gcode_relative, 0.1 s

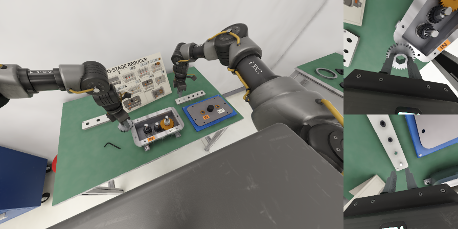R 627 -297 90, -1 0 -100, -99 15 1, 25. L 490 83 150, 0 1 -100, -91 -42 0, 36. Base. Camera 117 -28 668, 52 -22 -82, -38 -92 0

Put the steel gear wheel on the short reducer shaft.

T2 G91 G1 X-4.9 Y-25.7 Z6.3 A-0.2 B0.2 C1.3 S0.0
